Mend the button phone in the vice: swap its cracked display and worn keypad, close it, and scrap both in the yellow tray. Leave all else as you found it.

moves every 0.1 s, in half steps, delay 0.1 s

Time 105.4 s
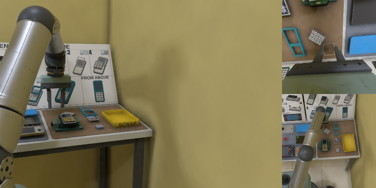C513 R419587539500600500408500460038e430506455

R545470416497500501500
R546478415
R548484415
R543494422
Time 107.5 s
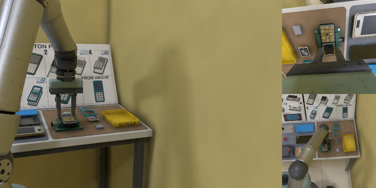C513 R435585509500600500408499460038e434488427

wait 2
R500502500
R500504500
R500506500
R500508500
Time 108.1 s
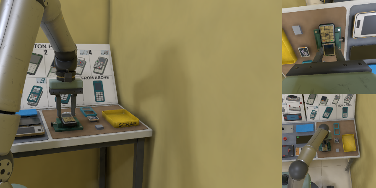C513 R435585509500600500408500460038e434488427

R500510500
R500512500
R500512500
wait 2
R500506500
R500502500500500500510
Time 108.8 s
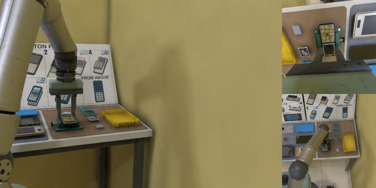C513 R435586509500600500408500460038e434488427

R500502500500500500509
hold
hold
R500496500
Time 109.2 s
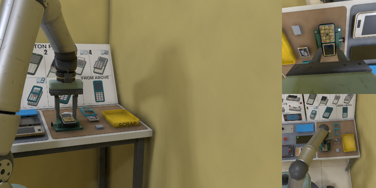C513 R435586509500600500408500460047e434488427

R502486494
R505476485500500500495
R516474463
R524478447
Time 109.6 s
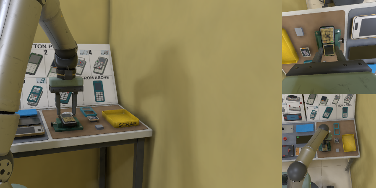C513 R436582506500600500408500460042e433487425

R522498451
R514518467
R508524484
R501518496
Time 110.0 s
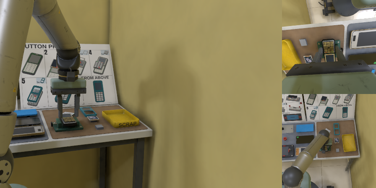C513 R440583497500600500408500460042e432484416

R500510500
R500504500
hold
R500500500501500498485
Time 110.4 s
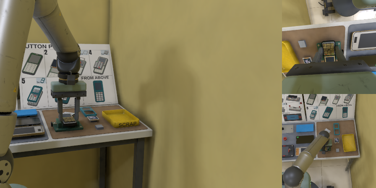C513 R440585497500600500408500460042e432484417

hold
R500500500500500500500
hold
hold
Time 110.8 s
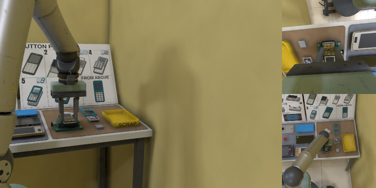C513 R440585497500600500408500460035e432484417

R500500500500500500490
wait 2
R502484505
R507468515
R521464542
R534472570
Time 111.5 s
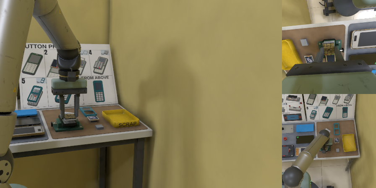C513 R441581498500600500408500460035e432484417

R541484585
R543492588
R542500590
R542508590e525550579
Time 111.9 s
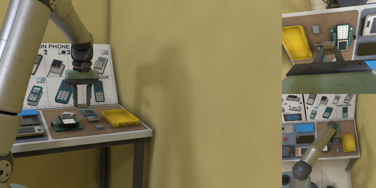C513 R450577516500600500408500460035e439491430

R545514588e522556580
R543518588
R543526586
R538536582500500500500
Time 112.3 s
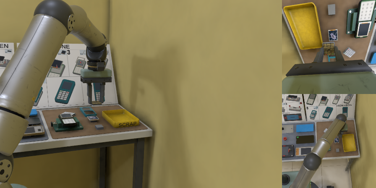C513 R461580538500600499408500460035e446508452

R531544567
R523548549
R514540526
R505528508
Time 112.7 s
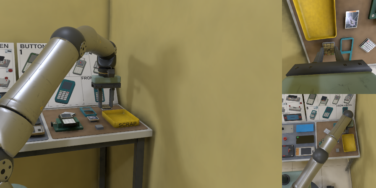C513 R467589550500600499408499460035e449520463

R500514500
R500504500500500500510
R500500500500500500509
hold
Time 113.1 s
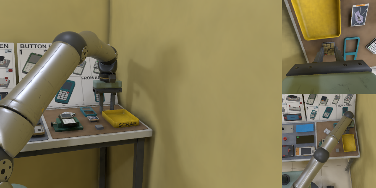C513 R467593551500600499408500460044e449522464

hold
hold
hold
R494486498500510500500
R489472494500522500500
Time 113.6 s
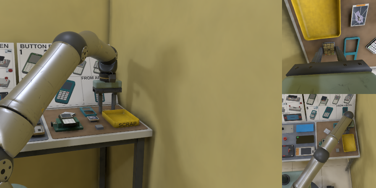C513 R467592551500600499408500461044e449522464

R476468489500538500500
R464476487500554500500
R461480486501560498500
R465486485500562500504
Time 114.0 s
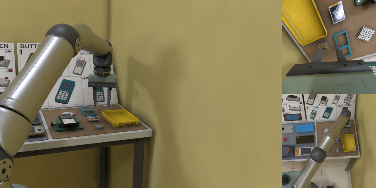C513 R461586549500600500400500494044e445517461

R467490486500562500500
R467490486500562500500
R467492486500564500500
R471494487500564500500
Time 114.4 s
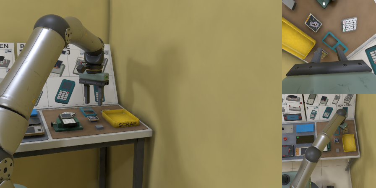C513 R454584545500600500409500541048e439511458

R470494489500562500500
R469496487500562500500
R467496486500562500500
R469496487500562500500
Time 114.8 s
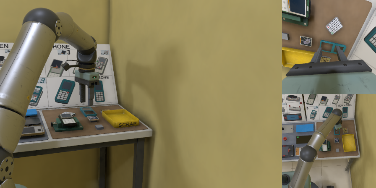C513 R447583543500600500438500579048e433507455

R468498488500562500500
R467500486500562500500
R463502484499564502500
R461502484500562500500
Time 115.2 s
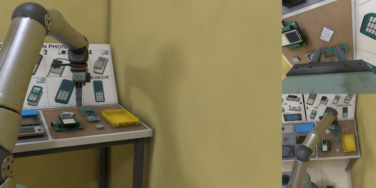C513 R439582540500600500482500598048e427504453

R461508484500556500500
R465514485500548500500
R477518492500532500500
R489518496500516500500
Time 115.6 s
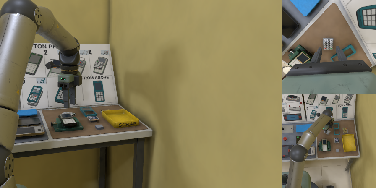C513 R431585536500600500522500598048e421501450

R498512499
R500504500500502500500
hold
hold
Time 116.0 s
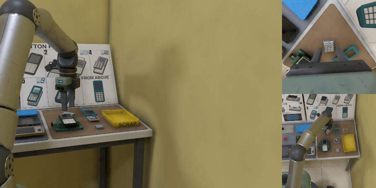C513 R431587536500600500527500596048e420502450

hold
R500510500500500500496
R500520500500500500492
R498522499
R500520500
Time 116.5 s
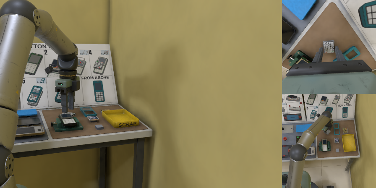C513 R431590536500600500527500596040e420502451

R499516502
R500512500
hold
hold
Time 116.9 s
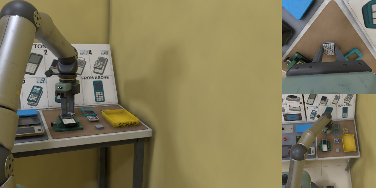C513 R430593536500600500527500596040e420503452

R500500500500500500495
hold
R500500500500500500492
hold
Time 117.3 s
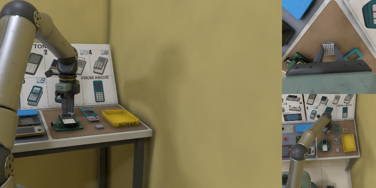C513 R430593536500600500527500596035e420503452

hold
R500500500500500500490
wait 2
R501486498500494500500
R503474492500484500500
R506466477500466500500
R509466465500448500500
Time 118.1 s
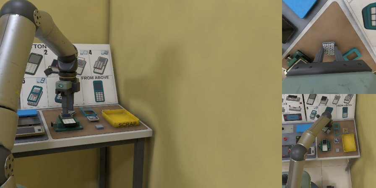C513 R431589535500600500518500598035e421500449

R510470461500440500500
R510478461497438501500
R509482463497436501500
R509486463500436500500
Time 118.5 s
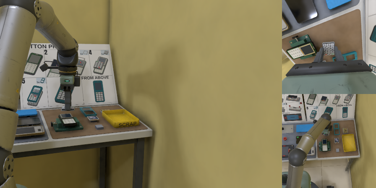C513 R433583527500600500478500597035e424496442

R509486465500438500500
R509488465500438500500
R510490465500436500500
R510490465498436499500
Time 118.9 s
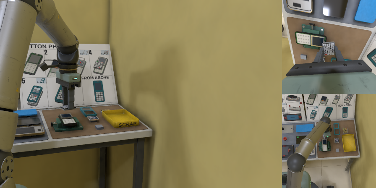C513 R435580518500600500430500571035e428490433

R508490467498438499500
R509492465499438502500
R509492463499436502500
R510494461500436500500
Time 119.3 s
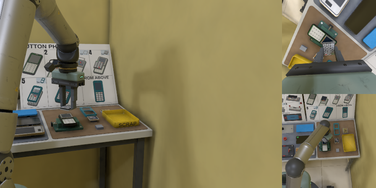C513 R437578511500600500407500536035e429488427

R511498459500436500500
R512502455498438499500
R511510457498444499500
R509516463500450500500
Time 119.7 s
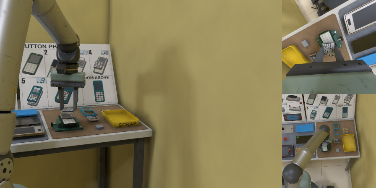C513 R439578502500600499401500488035e430485419

R506522477500466500500
R502522490500482500500
R501514496500492500500
hold
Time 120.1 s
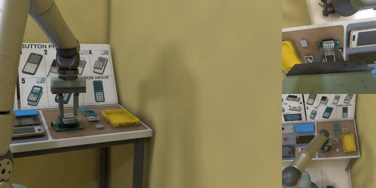C513 R440583497500600499408500461035e430484416

hold
hold
R499504502
R501508503
R500508500
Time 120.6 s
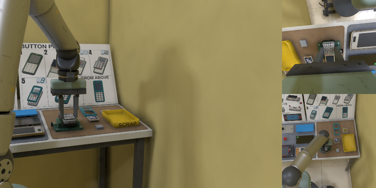C513 R440583497500600500408500460035e430484417

R501506498
R500506500
R500506500
hold
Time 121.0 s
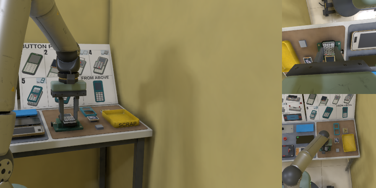C513 R441585497500600500408500460035e430484418

R500502500
hold
hold
R500500500
R500500500500500500510
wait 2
